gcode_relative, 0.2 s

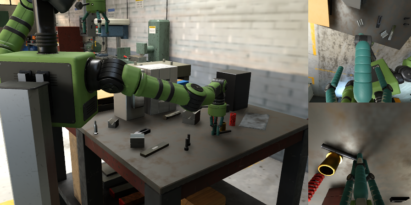R 445 -594 1023, 0 0 -100, -100 -4 0, 14. L 411 -42 1480, 0 0 -100, 0 -100 0, 102. Camera -786 -473 1515, 95 14 -28, 14 -99 1

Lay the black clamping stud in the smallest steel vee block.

T1 G91 G1 X-3.0 Y-1.2 Z16.9 A0.2 B-0.1 C0.3 S0.1
